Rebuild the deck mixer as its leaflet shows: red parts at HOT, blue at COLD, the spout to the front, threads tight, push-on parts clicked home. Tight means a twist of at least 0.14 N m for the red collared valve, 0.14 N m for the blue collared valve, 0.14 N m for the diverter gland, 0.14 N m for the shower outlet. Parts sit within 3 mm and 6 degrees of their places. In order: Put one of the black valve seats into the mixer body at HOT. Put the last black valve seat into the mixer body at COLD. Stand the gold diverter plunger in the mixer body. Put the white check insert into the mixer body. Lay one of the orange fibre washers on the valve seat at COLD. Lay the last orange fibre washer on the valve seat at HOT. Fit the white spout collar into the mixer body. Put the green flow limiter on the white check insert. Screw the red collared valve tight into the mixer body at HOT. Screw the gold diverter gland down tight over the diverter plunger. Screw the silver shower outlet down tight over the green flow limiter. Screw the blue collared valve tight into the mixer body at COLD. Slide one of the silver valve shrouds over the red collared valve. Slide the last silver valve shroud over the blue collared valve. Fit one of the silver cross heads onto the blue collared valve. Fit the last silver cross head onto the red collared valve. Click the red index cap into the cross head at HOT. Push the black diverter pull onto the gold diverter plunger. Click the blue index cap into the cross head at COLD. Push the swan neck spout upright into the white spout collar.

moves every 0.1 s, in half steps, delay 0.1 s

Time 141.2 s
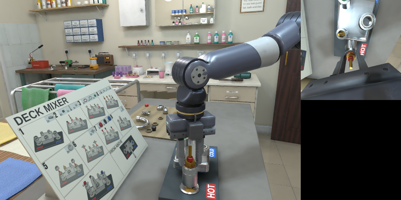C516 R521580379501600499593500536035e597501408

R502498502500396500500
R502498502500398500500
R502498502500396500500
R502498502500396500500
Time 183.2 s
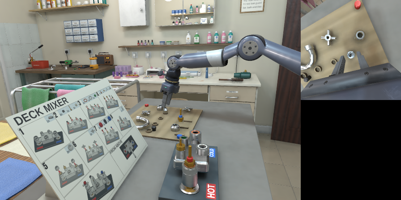C516 R513590531477596513551501586038e598516480

hold
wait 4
R502512500498500498500
R500526500497500497500
R500530500
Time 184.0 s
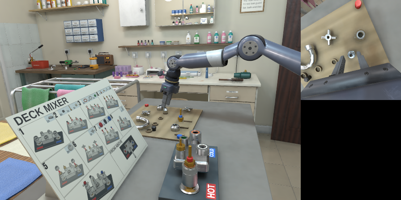C516 R513593531478597512551501586038e597519481

R502524500
R502516500
R502512500
hold
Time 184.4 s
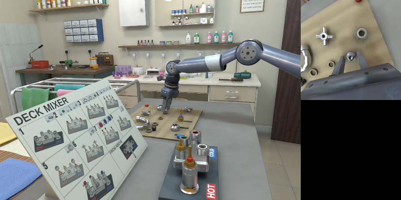C516 R513597531478597512551501586038e597521481

hold
hold
R502498500500500500461
hold
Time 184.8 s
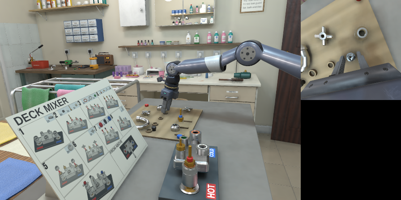C516 R513597531478597512551501586035e597521481

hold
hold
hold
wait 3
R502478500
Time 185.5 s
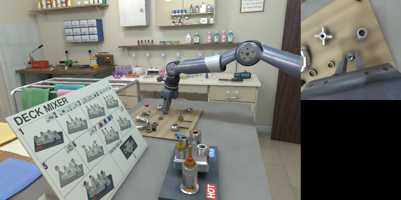C516 R513597531478597512551501586026e597521481

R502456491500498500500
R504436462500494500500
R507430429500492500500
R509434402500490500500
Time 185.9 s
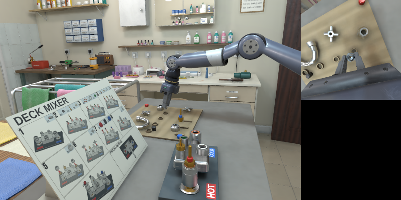C516 R514586523478597511548501588026e599509476

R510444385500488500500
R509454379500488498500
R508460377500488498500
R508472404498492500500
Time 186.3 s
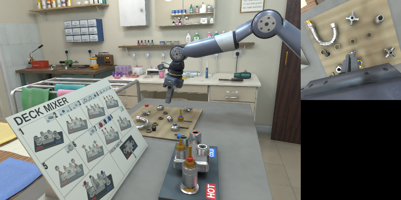C516 R516574494477597510539500592000e604492462

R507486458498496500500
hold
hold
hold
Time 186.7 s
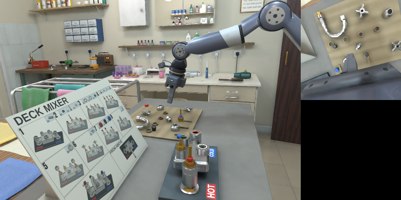C516 R516574492477597509539501592000e605489460

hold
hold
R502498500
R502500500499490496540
